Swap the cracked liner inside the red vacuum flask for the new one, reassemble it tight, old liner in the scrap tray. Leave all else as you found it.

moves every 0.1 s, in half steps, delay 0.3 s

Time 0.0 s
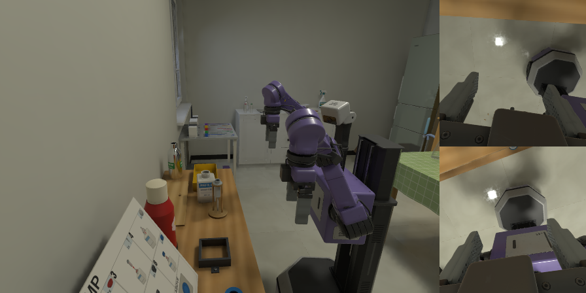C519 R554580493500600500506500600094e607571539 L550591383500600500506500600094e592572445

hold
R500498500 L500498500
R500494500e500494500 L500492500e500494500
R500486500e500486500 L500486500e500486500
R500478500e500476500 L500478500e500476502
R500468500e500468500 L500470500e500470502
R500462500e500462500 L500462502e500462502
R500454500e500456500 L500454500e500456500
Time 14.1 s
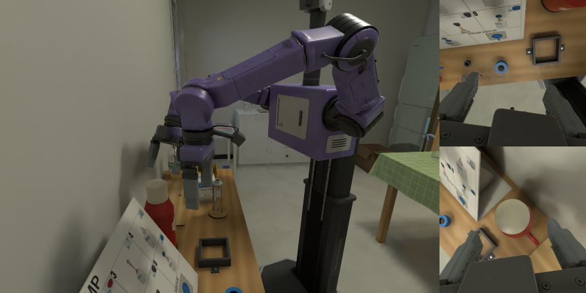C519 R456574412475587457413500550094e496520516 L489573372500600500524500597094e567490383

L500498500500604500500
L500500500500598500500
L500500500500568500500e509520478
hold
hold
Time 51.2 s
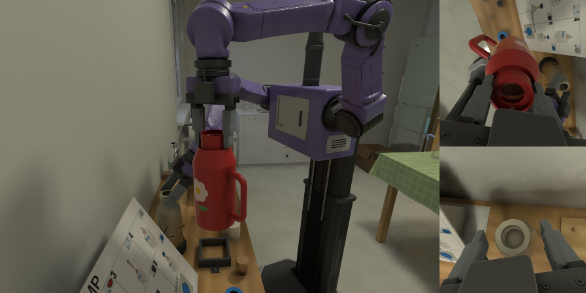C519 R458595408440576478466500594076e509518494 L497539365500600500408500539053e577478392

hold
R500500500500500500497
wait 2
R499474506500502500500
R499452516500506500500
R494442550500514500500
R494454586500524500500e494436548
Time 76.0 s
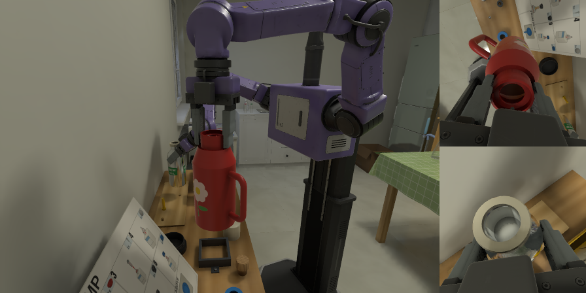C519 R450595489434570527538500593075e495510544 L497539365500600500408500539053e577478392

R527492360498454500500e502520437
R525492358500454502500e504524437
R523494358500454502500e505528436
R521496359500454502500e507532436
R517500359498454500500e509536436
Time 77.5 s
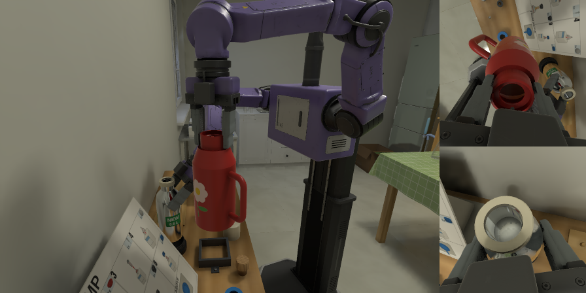C519 R459599407438570464450500587075e499530505 L497539365500600500408500539053e577478392

hold
hold
hold
R501512504
R499528504498502500500
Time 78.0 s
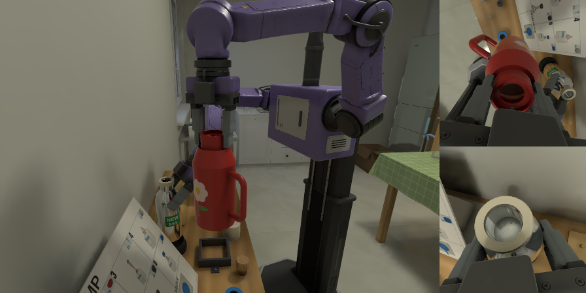C519 R458599407438569464450500586075e499530505 L497539365500600500408500539053e577478392

R498536502
R498532500
R500526500
R500526502
R502524502
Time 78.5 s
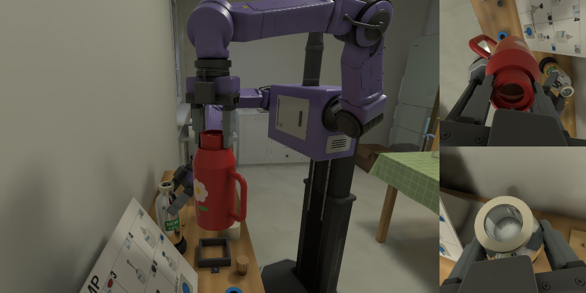C519 R458603407437569464450500587075e499532504 L497539365500600500408500539053e577478392

R502524502
R502516500
hold
R500500502
hold
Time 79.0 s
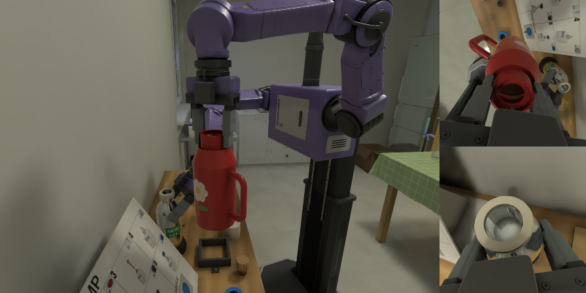C519 R458610407437569464450500587075e500535503 L497539365500600500408500539053e577478392

hold
R500500502500500500519
R502498502
R518480511e492486513 L500498500500500498500
R536458522e487466529
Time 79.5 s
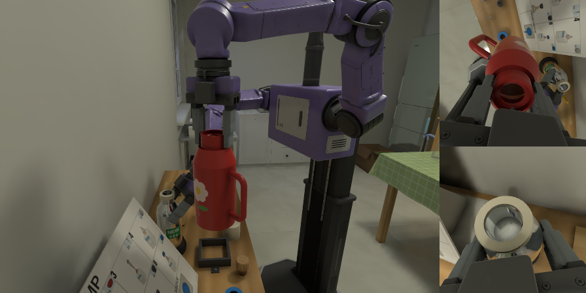C519 R458610407437569464450501587075e500535503 L498539365500600500408500539053e577478392

R556436533e484446539
R568428541502500498500e488436538 L499498508500498500500
R574440542505500493500e492442536 L489492530500492500500
R574466542508500487500 L477488557500482500500
R574514542513500480500 L466480587500474500500
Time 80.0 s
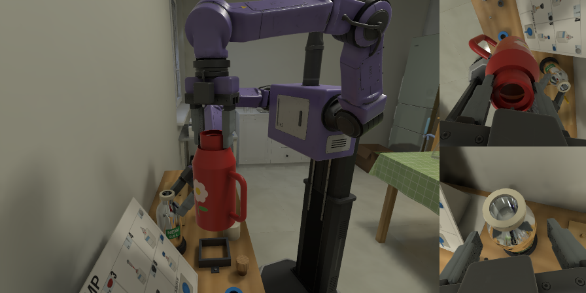C519 R465603411437569464450501587094e498531506 L497539365501600500408501539053e577478392

R572550545516500473500 L461474608500468500500
R572568543516500473500e495516505 L455474617500464500500
R563562536514500475500e494522503 L446480615500464500500
R542538523 L428494601500464500500
L411506584500464500500
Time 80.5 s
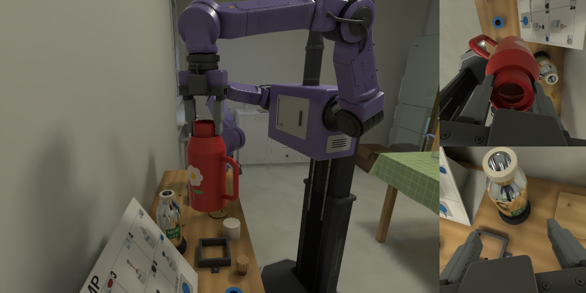C519 R481602421447579469450500587094e497522512 L491536381501600500403501523053e573476400

R504506501 L396520568500464502500
L390528557500464502500
L399526551500468502500
L417520546500472500500
L450510531498482502500
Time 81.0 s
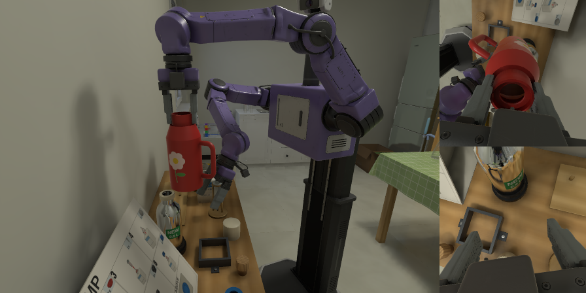C519 R488608424454584473450500587094e496525512 L476535400501600500400501497053e558482413

L478504514
hold
hold
hold
L500500500
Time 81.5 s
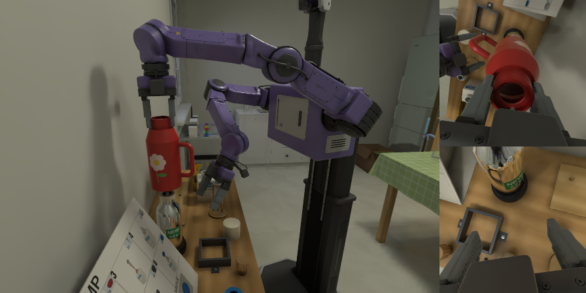C519 R488609424454585473450500587094e496525512 L460540409500600500402500479053e542500417

hold
hold
R500498500
hold
hold
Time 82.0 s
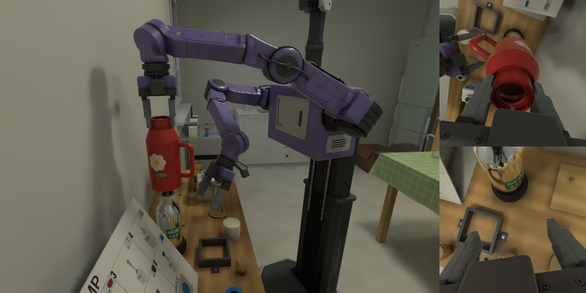C519 R488609424454585473450500587094e496525512 L460540408500600500402500479053e542500417

hold
R498500502 L500528500502500500500
L502558500
L502594498
L502610498
L502622500
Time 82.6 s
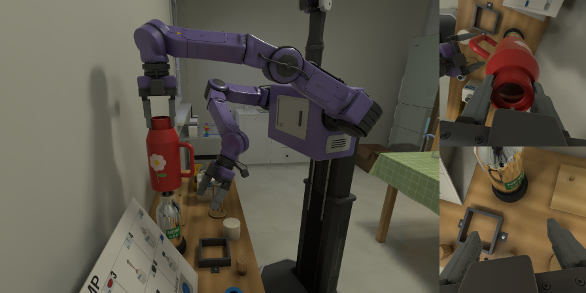C519 R488608424454585473450500587094e496525512 L460540408500600500402500479053e542500417

L502624502
L502624502
L500620502
L500608500
L502590500
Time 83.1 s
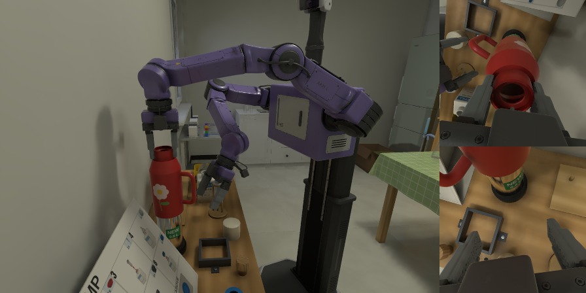C519 R487609424454585473450500587094e496525513 L460565408500600501402500479053e543499417

L502566500
R502500500 L502546502
L500534502
L500526502
L500524500
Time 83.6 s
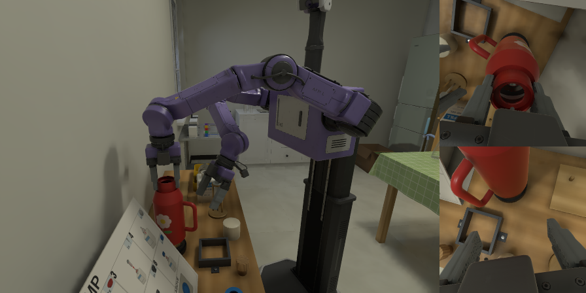C519 R487609424454585473450500587094e496525513 L460588408500600501402500479053e539505418

hold
hold
hold
hold
L498510498
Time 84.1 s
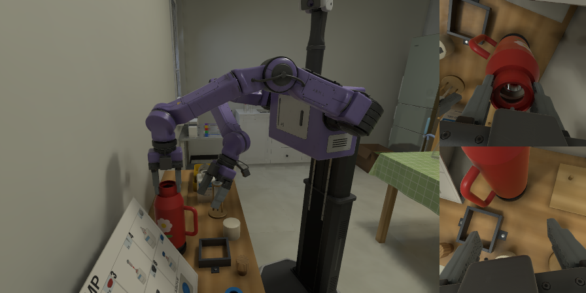C519 R489608425453584473450500587094e496525512 L461590409499600499402499479053e538507418

L498498498
L498486498
L500476498
L500474500
hold
